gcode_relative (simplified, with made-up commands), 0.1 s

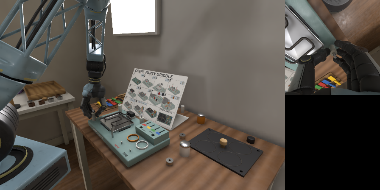R 559 96 85, -6 13 -99, -33 93 15, 16, tips 0 -18 175, 30 14 176, 0 21 179, -30 13 177. Base. Camera -105 -478 484, 87 36 -34, 38 -93 -3

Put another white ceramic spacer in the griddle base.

G91 G1 X0.2 Y-0.2 Z0.4 A0.0 B0.0 C0.0 S17.4
M100 (index) 0.0 1.1 -0.1
